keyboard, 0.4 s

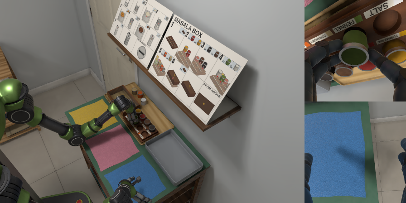R -65 1209 536, 48 82 31, 55 0 -84, 126, tips 0 -75 146, 12 74 147, -12 74 147. L -121 1263 1057, 27 96 1, -1 0 100, 34, tips 0 25 145, 12 -26 146, -12 -26 146. Base. Camera 1343, 0 72 69, 100 0 0

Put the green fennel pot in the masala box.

L> f10 s1 x15
